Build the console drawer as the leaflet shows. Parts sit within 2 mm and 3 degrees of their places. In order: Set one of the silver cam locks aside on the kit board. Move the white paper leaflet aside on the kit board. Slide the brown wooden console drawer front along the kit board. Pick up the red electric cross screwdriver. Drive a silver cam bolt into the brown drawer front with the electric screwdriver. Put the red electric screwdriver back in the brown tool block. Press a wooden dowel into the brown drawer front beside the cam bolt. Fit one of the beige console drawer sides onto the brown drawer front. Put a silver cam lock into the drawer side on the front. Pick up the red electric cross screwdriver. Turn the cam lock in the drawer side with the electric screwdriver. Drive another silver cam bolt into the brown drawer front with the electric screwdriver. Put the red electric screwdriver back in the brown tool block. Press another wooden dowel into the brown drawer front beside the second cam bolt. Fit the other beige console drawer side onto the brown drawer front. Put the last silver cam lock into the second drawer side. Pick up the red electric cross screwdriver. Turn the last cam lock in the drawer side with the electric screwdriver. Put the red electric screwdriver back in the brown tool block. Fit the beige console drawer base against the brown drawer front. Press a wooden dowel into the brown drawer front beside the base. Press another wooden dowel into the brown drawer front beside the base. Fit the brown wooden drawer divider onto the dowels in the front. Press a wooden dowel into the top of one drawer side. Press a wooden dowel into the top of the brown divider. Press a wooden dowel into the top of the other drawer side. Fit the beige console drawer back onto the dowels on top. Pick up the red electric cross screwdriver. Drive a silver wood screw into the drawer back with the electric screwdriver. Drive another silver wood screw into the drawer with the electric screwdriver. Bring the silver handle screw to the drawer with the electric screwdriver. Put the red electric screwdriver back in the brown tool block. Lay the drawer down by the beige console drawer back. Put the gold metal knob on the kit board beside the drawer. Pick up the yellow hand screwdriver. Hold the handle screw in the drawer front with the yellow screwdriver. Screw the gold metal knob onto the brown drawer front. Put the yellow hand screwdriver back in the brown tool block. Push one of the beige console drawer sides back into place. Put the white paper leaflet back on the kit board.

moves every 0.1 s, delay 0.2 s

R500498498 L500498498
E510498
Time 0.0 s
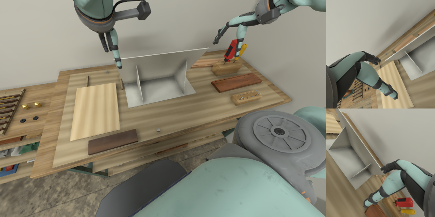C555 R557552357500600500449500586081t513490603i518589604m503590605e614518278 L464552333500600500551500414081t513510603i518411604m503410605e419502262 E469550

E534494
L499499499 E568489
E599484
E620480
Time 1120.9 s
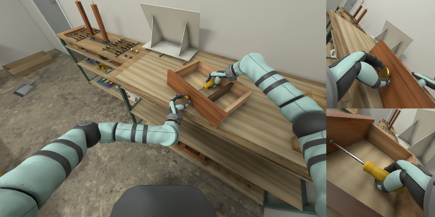C553 R561609370482597487444500583000t513534603i517544604m504541603e602572287 L524603343581500558558493419025t512480604i520442605m505444604e432593293 E500542

L499498499541500529500t502487497i499508498
Rt505513495i500490496 L499498499544500532500t502485496i499509498m500504499
L499498499544500532500t502483495i499510497m500505498e503493504
L499498499544501531500t502482495m500506498
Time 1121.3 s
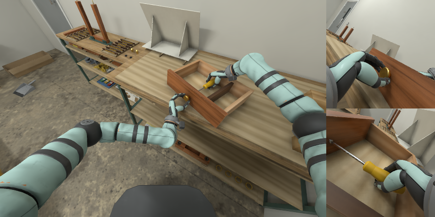C553 R561609370482597487444500583000t513534603i517544603m504541603e602572287 L524603343581500558554537425024t513480604i520443606m505444604e432593293 E500542

L499498498544501531500i498511497
L499499498544500532500e500484510
L500498498545500532500
L500498498544501532500
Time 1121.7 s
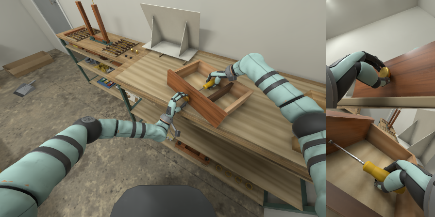C553 R561609370482597487444500583000t513535603i517544604m504541603e603572287 L524603343581500558515597480024t513479604i520442606m505443605e432587297 E500542

L499499499544501532500e496472512
L499499499544500532500
L499499498544500532500
L499499498543500532500e495460511
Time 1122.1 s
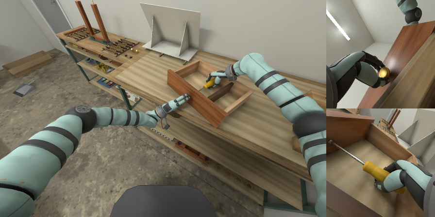C553 R561609370482597487444500583000t513535603i517544604m504541603e603572287 L524603343581499558474589538024t512478604i520441606m505443605e431579300 E500542

L499499499543500533500
L499499499543500533500t505485495m500508497
L499500499544500532500
L499500499543500532500e499462502
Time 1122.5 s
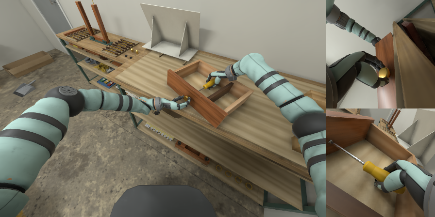C553 R561609370482597487444500583000t513535603i517544604m504541603e603572287 L524603344581500558442515580024t510478604i520442606m505442605e426557306 E500542

L499499499533500525500t503492499i500506499m500504499
L498499499516500513500t500499500i500499500m500499500
Rt504513495 Lt500500501i500498500m500498500
Lt501501500i500498500m500498500
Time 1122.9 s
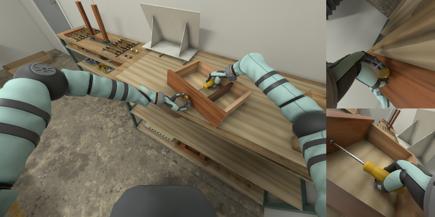C553 R561609370482597487444500583000t513535603i517544604m504541603e602572287 L524603344581500558449452571024t510479604i520442606m505443604e425547306 E500542

Lt501501500i500498500m500498500
Lt501502500i500497500m500498500
Lt500502500i500497500m500498500
hold
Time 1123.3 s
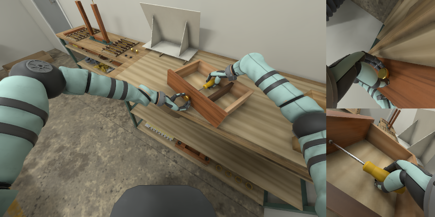C553 R561609370482597487444500583000t512535602i517544604m504541603e603572287 L524603343581501558451448570029t510481604i520440606m505439605e425546305 E500542

Lt501502500
Lt502501500
L499499499490500493500t502504500i500498500m500498500
L499499498473500480500
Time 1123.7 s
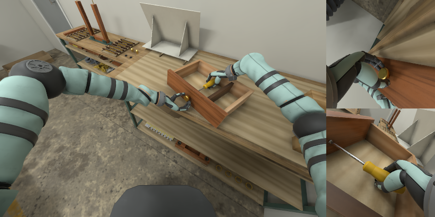C553 R561609370482597487444500583000t512535602i517544604m504541603e603572287 L524603343581501558451448570033t511483604i520437606m505437605e425546305 E500542

L499498498462500472500m500498500
L499498499458500469500e508538498
L499498499457499469500
L499498498457499469500
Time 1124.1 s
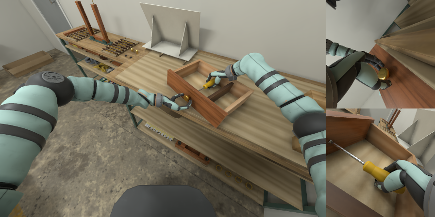C553 R561609370482597487444500583000t512535602i517544604m504541603e603572287 L524603343581501558442498581038t512486604i520435606m505435605e425553306 E500542

L498498498457500468500e511543491
L498499499457499468500
L499499498457499468500
L499498498458499468500e510532488
